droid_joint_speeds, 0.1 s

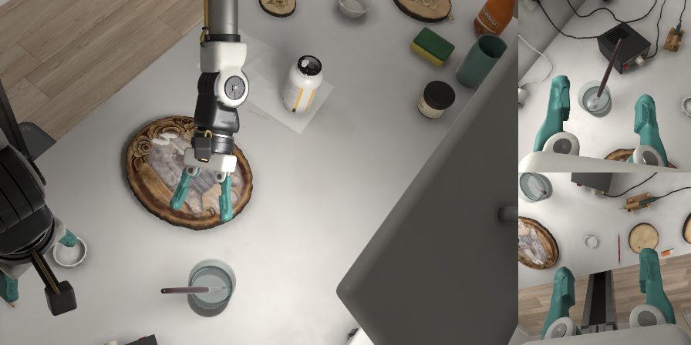R joints -4 35 -11 92 8 54 -9, 516 -212 415, 0 0 -100, 0 -100 0, 72. L joints 38 89 52 86 28 12 35, 572 31 254, 43 -73 -54, -90 -28 -34, 72. Torso joints 866. Camera 779 -294 1092, -18 46 -87, 78 61 15

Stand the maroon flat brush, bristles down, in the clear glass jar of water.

done
